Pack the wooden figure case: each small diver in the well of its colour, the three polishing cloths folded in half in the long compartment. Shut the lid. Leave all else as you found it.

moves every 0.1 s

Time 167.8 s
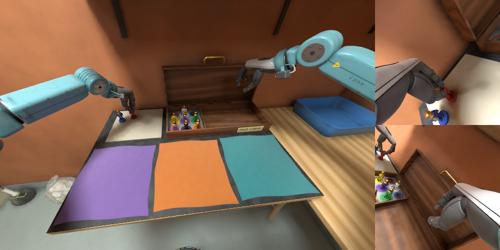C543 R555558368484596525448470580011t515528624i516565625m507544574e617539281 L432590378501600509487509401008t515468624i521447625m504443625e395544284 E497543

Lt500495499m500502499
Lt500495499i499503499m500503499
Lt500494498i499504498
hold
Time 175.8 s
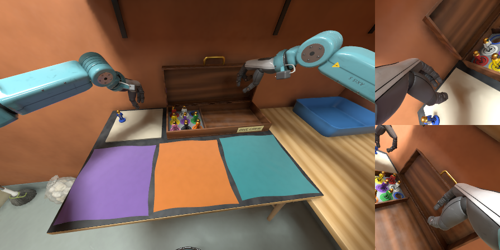C543 R555558368484596525448470580011t515528624i516565625m507544574e617539281 L444578370501600509487509401027t515475625i521433625m504432625e396538285 E497543

L461501501
L460501501
L461502502e486499488
L462506502
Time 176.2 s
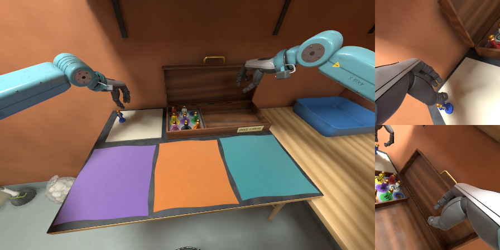C543 R555558368484596525448470580011t515528624i516565625m507544574e617539281 L430579370501600509487509401027t515475625i521433625m504432625e389539279 E497543

L465510501
L474512500
L485513500
L494513500
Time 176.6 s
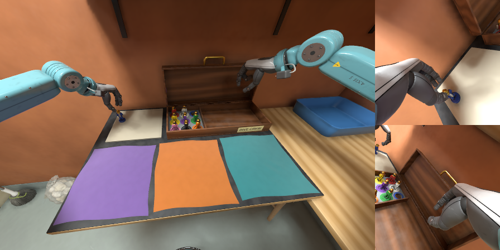C543 R555558368484596525448470580011t515528624i516565625m507544574e617539281 L419584370501600509487509401027t515475625i521433625m504432625e385541276 E497543

L498512500
L500511500
L501510500
L501508500
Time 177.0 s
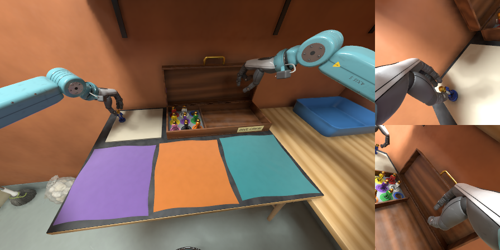C543 R555558368484596525448470580011t515528624i516565625m507544574e617539281 L418588370501600509487509401027t515475625i521433625m504432625e385543276 E497543

L500506500
L500504500
hold
L500501500
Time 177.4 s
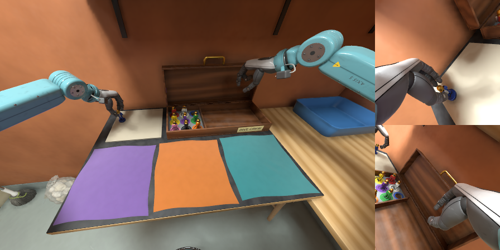C543 R555558368484596525448470580011t515528624i516565625m507544574e617539281 L418590370501600509487509401027t515475625i521433625m504432625e385544276 E497543

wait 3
Lt500494500i500505500m500504500
hold
Lt500494500i500505500m500504500
Lt500495500i500505500m500504500
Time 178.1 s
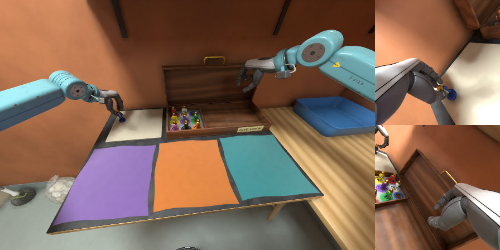C543 R555558368484596525448470580011t515528624i516565625m507544574e617539281 L418590370501600509487509401018t515469625i521437625m504436625e385544276 E497543

Lt500495500i500505500m500504500
Lt500495500i500505500m500504500
Lt500499500m500505500
Li500500499m500505500
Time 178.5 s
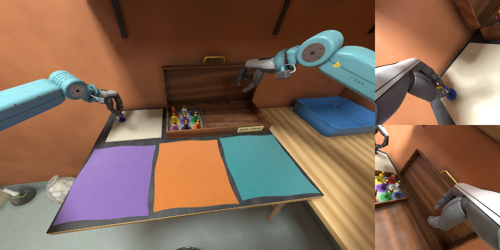C543 R555558368484596525448470580011t515528624i516565625m507544574e617539281 L418590370501600509487509401011t515466625i521441626m504441625e385544276 E497543

Lt500500499m500505500
Lt500494498i500504499m501499500
Lt500489497i500507499m501499499
Lt500492498i500505499
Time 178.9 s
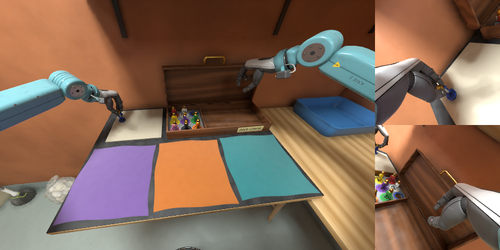C543 R555558368484596525448470580011t515528624i516565625m507544574e617539281 L418590370501600509487509401008t515465624i521442626m504442625e385544276 E497543

Lm500501499
Lt501493498i499506498m500502499
hold
Lm500502499
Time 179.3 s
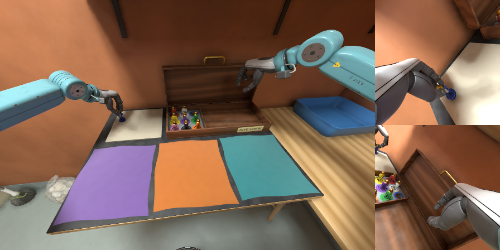C543 R555558368484596525448470580011t515528624i516565625m507544574e617539281 L418590370501600509487509401007t515464624i521442626m504442625e385544276 E497543

hold
hold
L500494500
L500488500
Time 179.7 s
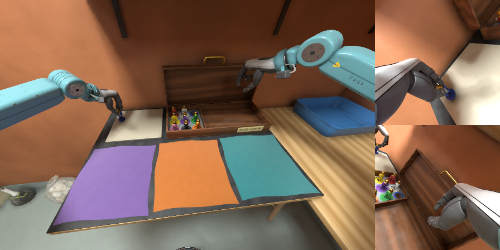C543 R555558368484596525448470580011t515528624i516565625m507544574e617539281 L418588370501600509487509401007t515464624i521442626m504442625e385543276 E497543

L501478500
L502471500
L508466500e504483504
L515467500
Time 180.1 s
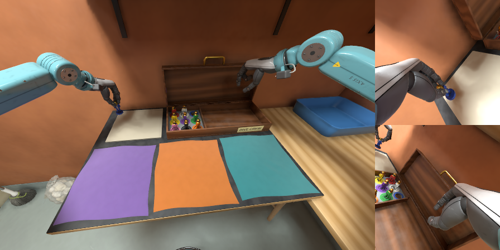C543 R555558368484596525448470580011t515528624i516565625m507544574e617539281 L421576370501600509487509401007t515464624i521442626m504442625e386539276 E497543

L526476500
L535487499t502493498
L539493500
L540495500
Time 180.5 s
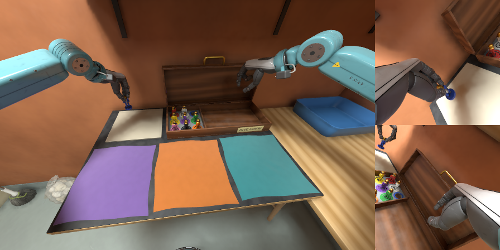C543 R555558368484596525448471580011t515528624i516565625m507544574e617539281 L435571370501600509487509401007t515464624i521442626m504442624e391535281 E497543

L540497500e518493514
L540498499
L540498499
L540499500
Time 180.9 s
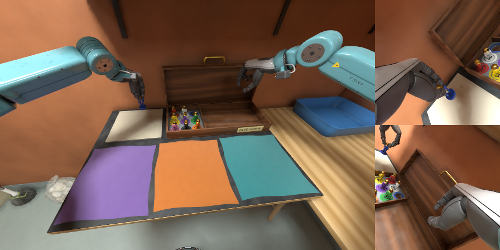C543 R555558368484596525448470580011t515528624i516565625m507544574e617539281 L452570370501600509487509401007t516464624i521442626m504442624e398533287 E497543

L540499501
L540499501
L540500502e527496513
L540500503i499507498m500501500e530495513
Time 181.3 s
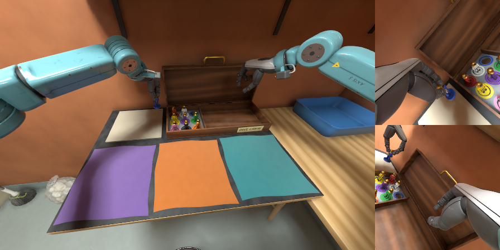C543 R555558368484596525448471580011t515528624i516565625m507544574e617539281 L468570371501600509487509401007t516464624i521442626m504442624e409532292 E497543

L540500505e532496512
L540500506
L539501507
L539501509
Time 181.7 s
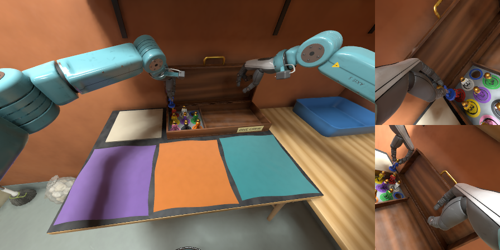C543 R555558368484596525448471580011t515528624i516565625m507544574e617539281 L485570373501600509487509401007t515465624i521442626m504442625e423531297 E497543

L538502511
L538502512
L537504513
L537506514t502491498i500508497
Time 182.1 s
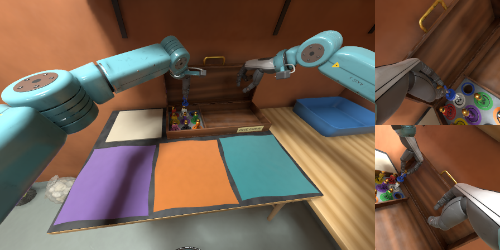C543 R555558368484596525448471580011t515528624i516565625m507544574e617539281 L501571379501600508487508401007t515465624i521442626m504442625e442533299 E497543

L532513512i500509497
L526521509t502490497
L515528506
L507529503t501493498i499506498
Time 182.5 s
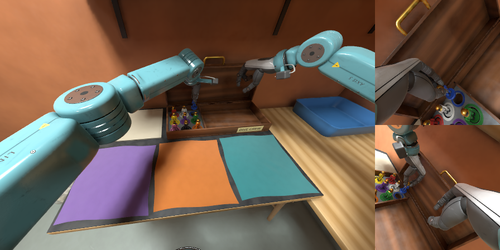C543 R555558368484596525448470580011t515528624i516565625m507544574e617539281 L510581382501600509487509401007t516464624i522443626m504442625e459537298 E497543

L501524501
L500517500
L500508501
L500503500
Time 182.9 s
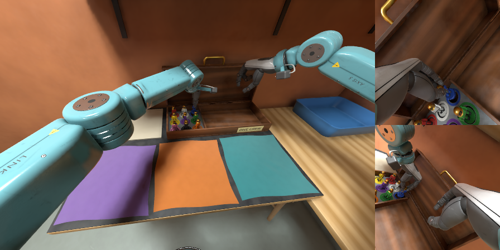C543 R555558368484596525448470580011t515528624i516565625m507544574e617539281 L510587382501600509487509401007t516465625i521442626m504442625e459541298 E497543

hold
hold
hold
L499501500499500500500
L499501500498500499500
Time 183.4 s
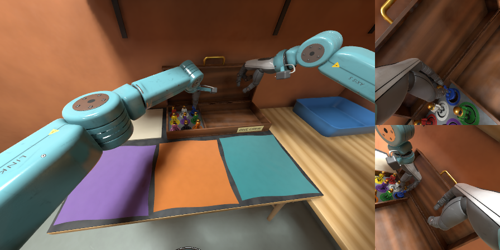C543 R555558368484596525448470580011t515528624i516565625m507544574e617539281 L510587382501600509487509401007t516465625i521442626m504442625e459542298 E497543

L499501499498500499500
L499501499498500499500
L499502499
hold
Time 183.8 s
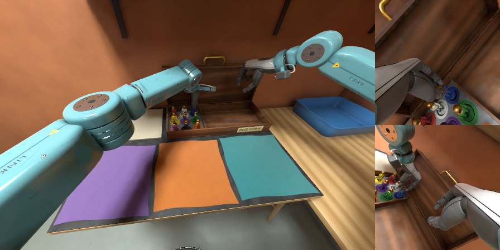C543 R555558368484596525448470580011t515528624i516565625m507544574e617539281 L510587382503600506487506401007t516465625i521442626m504442625e459542298 E497543

L499503500
L500504500
L500505500
L500505500
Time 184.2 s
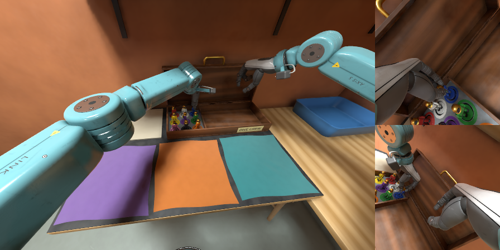C543 R555558368484596525448470580011t515528624i516565625m507544574e617539281 L510589381503600506488506401007t516465625i521442626m504442625e459543298 E497543

L500505500
L500504500
hold
L500501500
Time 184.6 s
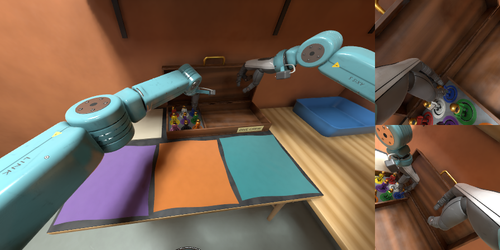C543 R555558368484596525448470580011t515528624i516565625m507544574e617539281 L510590382502600506488506401007t515465625i521442626m504442625e459543298 E497543

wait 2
Lt501497499i500503499m500500501
Lt501500500i500501500m500501500
Lt500501500i500499500m500499500
Lt500502500i500498500m500498499
Lt500502500i500497500m500497500
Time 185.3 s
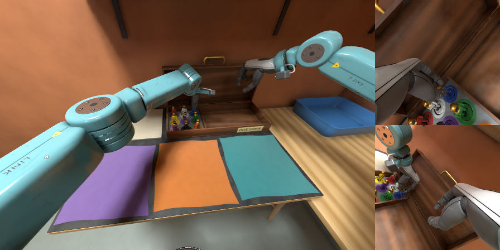C543 R555558368484596525448470580011t515528624i516565625m507544574e617539281 L510590382502600506488506401010t515466625i521441626m504441625e459544298 E497543

Lt500503500i500497500m500496500
Lt500508500i500491500m500491500
Li500493500m500493500
hold
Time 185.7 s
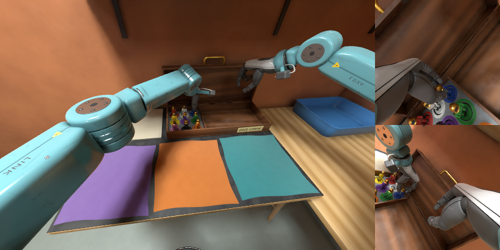C543 R555558368484596525448470580011t515528624i516565625m507544574e617539281 L510591382502600506487506401024t515472625i521434626m504434625e459544298 E497543

Lt500502500
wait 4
Rt500499501i500502501m500500501
Rt500491502i500512502m499501511
Rt500477502i501523502m498509532
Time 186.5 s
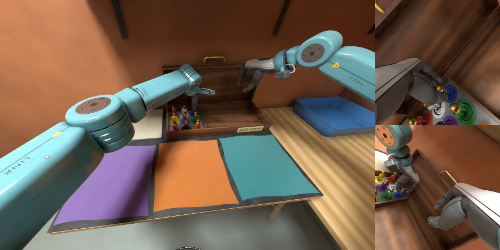C543 R555558368484596525448470580014t515526625i515568626m506543576e617539281 L510591382502600506488506401027t515474625i521432626m504432625e459544298 E497543

Rt500467500i503533500m496538548
Rt500468497i503527498m497560539
Ri505519496m499554519
Rm501529504
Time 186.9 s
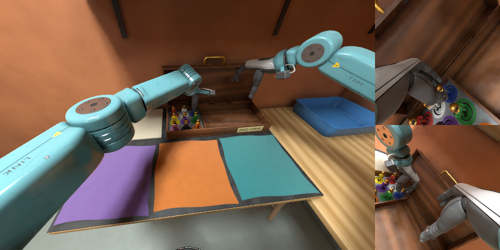C543 R555558368484596525448470580092t515492624i519601626m503595626e617539281 L510591382502600506488506401027t515474625i521432626m504432625e459544298 E497543

Rm501511499
Ri501504499
hold
Rt500508501i500498500m500497500 L500498500
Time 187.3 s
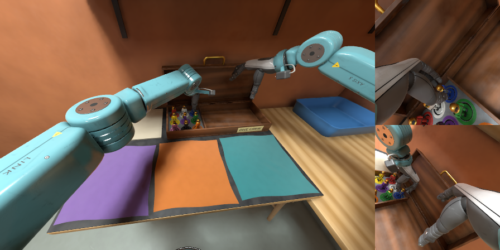C543 R555558368484596525448470580096t515488623i521604625m504606625e617539281 L510591382502600506488506401027t515474625i521432626m504432625e459544298 E497543

Rt500513501i500491500m500490500 L500491500
Rt500515501i500489500m500488500 L498483498e494487502
Rt500512500i500492499m500488500 L493474493500501501500
Rt500512500i500492499m500488500 L486471486500503501500
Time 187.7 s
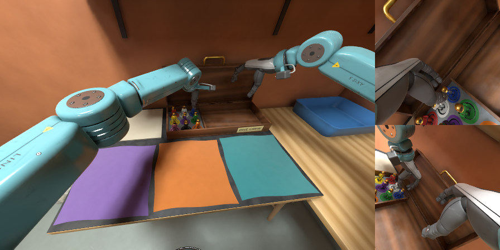C543 R555558368484596525448470580075t515503624i521592625m504594625e617539281 L508584380502600506487506401027t515474625i521432626m504432625e455539298 E497543

Rt500506500i500488500m500488500 L477477479499504501500
R498501499t500507500i500488500m500489500 L470485475499505501500
R493502495499502499500t500505500i500494500m500495500 L465493474499506501500
R485504489497505499500t501500500i500499500m500499500 L462498476499506501500e445496494
